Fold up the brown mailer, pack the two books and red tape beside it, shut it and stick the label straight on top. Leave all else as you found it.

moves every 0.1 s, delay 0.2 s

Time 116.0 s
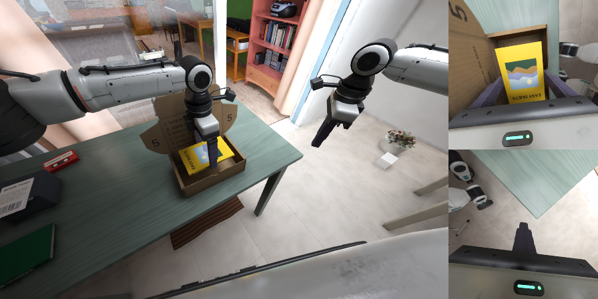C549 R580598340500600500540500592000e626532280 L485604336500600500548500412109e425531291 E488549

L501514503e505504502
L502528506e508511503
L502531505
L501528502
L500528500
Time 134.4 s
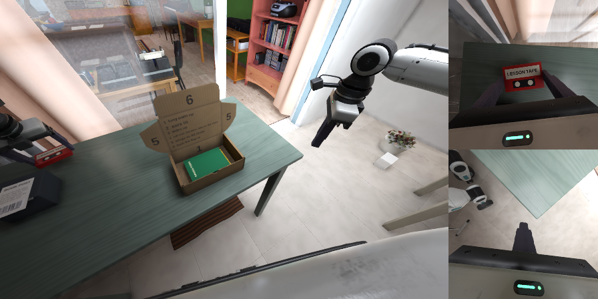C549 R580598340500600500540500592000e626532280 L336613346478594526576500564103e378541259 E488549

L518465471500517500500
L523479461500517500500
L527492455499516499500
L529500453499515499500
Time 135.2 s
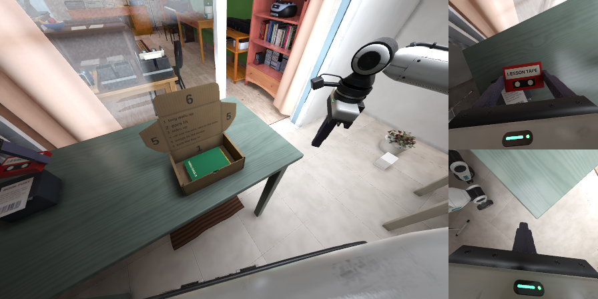C549 R580597340500600500540500592000e626531280 L355594316492594534598501521103e365535221 E488549

L552502481499515499500
L555502488499515499500
L557501492500514499500
L557500495500514499500
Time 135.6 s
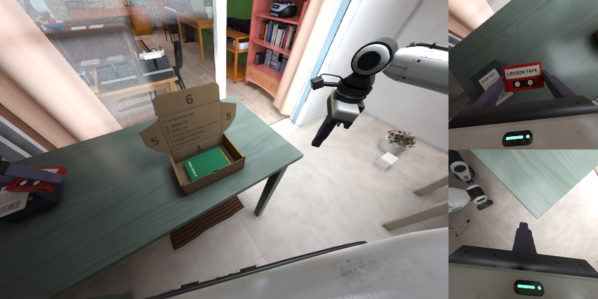C549 R580597340500600500540500592000e626531280 L379595305501594534600501496103e365537208 E488549

L556500496500514500500e500495512
L556501495499514500500e500493516
L556500495499514499500e499492519
L556500497500514499500
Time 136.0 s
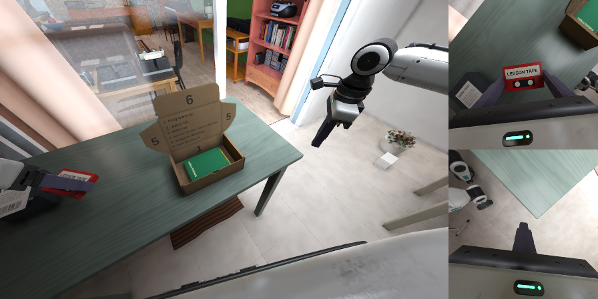C549 R580598340500600500540500592000e626531280 L403595303508594533597501475103e365536213 E488549

L556501500500514499500
L555501505500515499500
L554501511500515499500
L552502518500514499500e514489553
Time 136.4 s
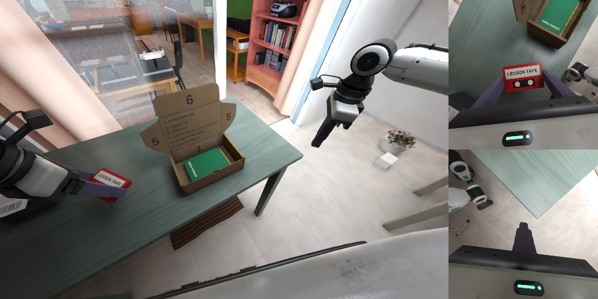C549 R580598340500600500540500592000e626531280 L425595302514594531590500457103e365533223 E488549

L550503523500514500500e518489554
L548503526500514500500e522492552
L547504528501514499500e527495549
L545504530501514499500
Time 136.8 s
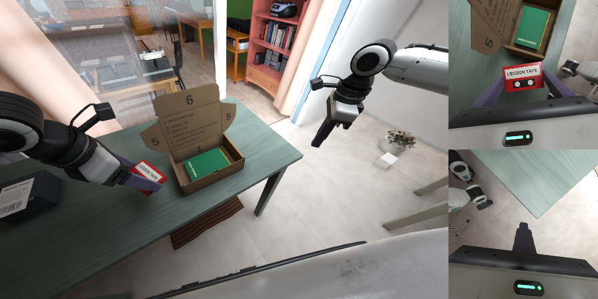C549 R580598340500600500540500592000e626531280 L450597311521594525577500437103e374528252 E488549

L544505531501514500500
L542507533501514500500
L541508534501513499500
L539509536501513499500
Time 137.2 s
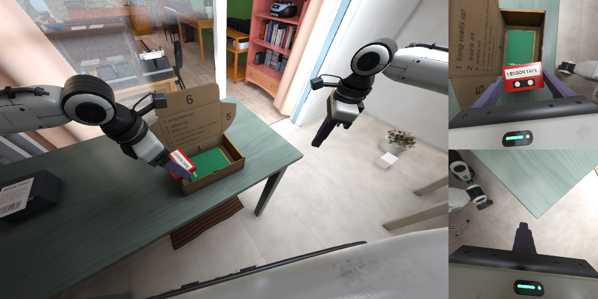C549 R580597340500600500540500592000e626531280 L470599324526594520562500421103e389529271 E488549

L536509535501513500500e539507529
L522506522501508500500
hold
hold
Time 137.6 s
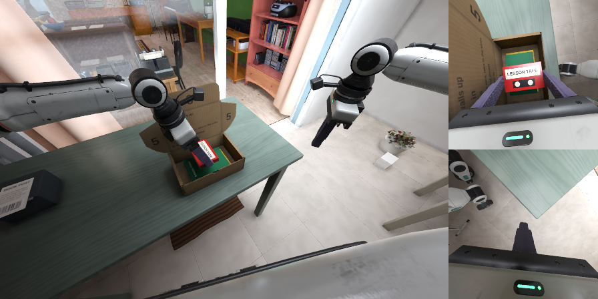C549 R580598340500600500540500592000e626531280 L485603336530594515548499412103e402532282 E488549

hold
hold
hold
L498513504
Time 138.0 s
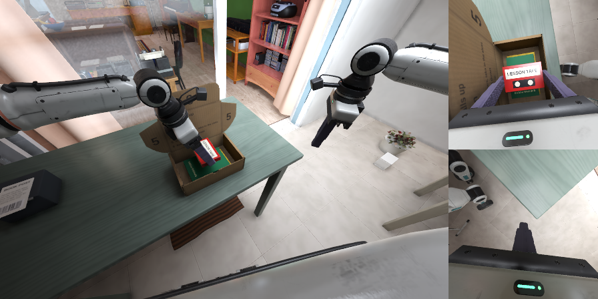C549 R580598340500600500540500592000e626531280 L485603337530594516547500412103e404532283 E488549

L497527507
L498531505
L499526502
L499520500
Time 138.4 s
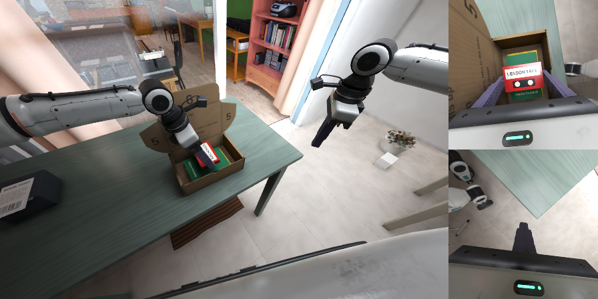C549 R580598340500600500540500592000e626531280 L484611339530594516547500412103e404536283 E488549

L500513500500499500510
L500506500500499500505
hold
L500500500
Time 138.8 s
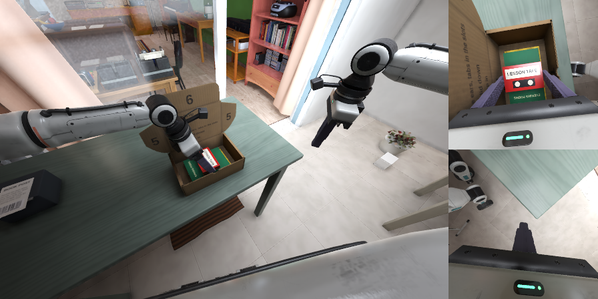C549 R580598340500600500540500592000e626531280 L484618339530594516548500412103e405541284 E488549

hold
hold
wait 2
R480492504500494498530 L500478500
R461484507500488496500 L500457498500500500460e497475498
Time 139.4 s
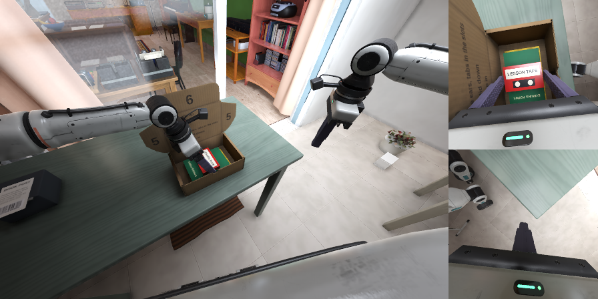C549 R580598340500600500540500592000e626531280 L484618339530594516548500412108e405541284 E488549

R452480508500485495500 L502453488500500500460
R453480508500485496500 L504460477499501502460
R454480508500486496500 L491462476496500506460
R454481509501486496500 L474463479493500511460
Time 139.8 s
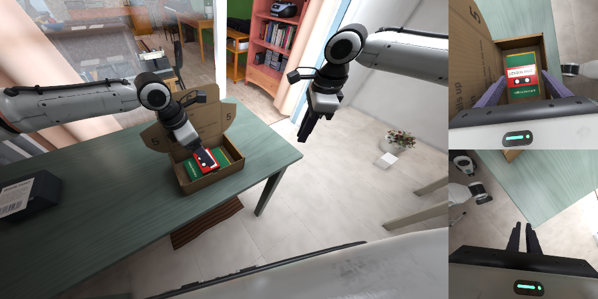C549 R564591343506600501523498597025e618527290 L485603336530594517548500412087e403533283 E488549

R453481509501485496500 L464464482492500513462e498471492
R453481509500485496500 L461465484492500513500e498472491
R454480509500486496500 L459465487492500514500e501476493
R454481509501486496500 L458467492491500514500e506478496
